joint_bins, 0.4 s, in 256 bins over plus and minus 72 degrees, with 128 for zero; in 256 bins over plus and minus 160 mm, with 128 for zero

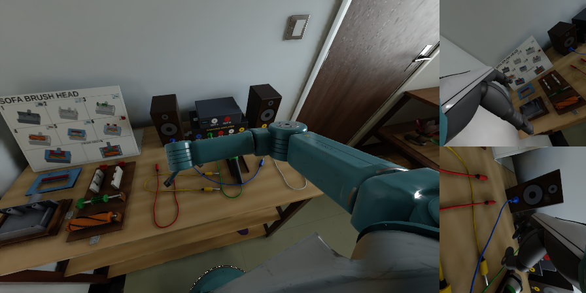R joints 75 18 -85 101 22 -102 60, 528 -94 68, 6 -45 -89, 99 13 0, 12, tips 17 27 106, 18 66 108, 7 43 74. L joints 102 73 -39 113 88 -109 36, 418 379 418, 0 0 -100, -100 0 0, 96, tips 15 12 123, 21 -106 124, 4 -106 125. Torso joints 256. Base. Head -23 47. Camera 162 -31 530, 63 -27 -73, -39 -92 0

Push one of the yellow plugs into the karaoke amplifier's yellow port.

132 124 118 126 144 109 164 33 128 128 128 128 128 128 128 128 128 128 128 128 128 128 128 128 255 128 128 128 128 128 128 128 128 128 128 128 128 128 128 128
